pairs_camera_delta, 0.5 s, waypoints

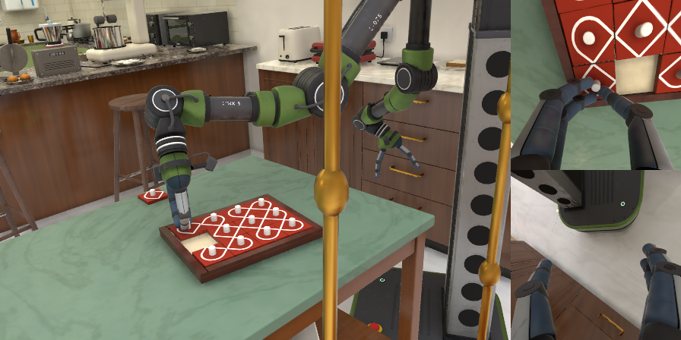R 540 1 1766, 23 97 -5, -91 23 34, 126, tips 0 -75 146, 12 74 147, -12 74 147. L -149 106 959, 7 92 40, 30 36 -88, 2, tips 0 11 146, 12 -12 148, -12 -5 145. Base. Camera 1293, -7 -93 -36

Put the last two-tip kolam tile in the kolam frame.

R: position x=+0 y=+0 z=+0 | L: position x=-1 y=+2 z=+2 grip=+6 thumb thumb_x=+0 thumb_y=+4 thumb_z=+0 index index_x=+0 index_y=-3 index_z=-1 middle middle_x=+0 middle_y=-3 middle_z=+0 | base forward=+0 left=+0 turn_left=+0.0
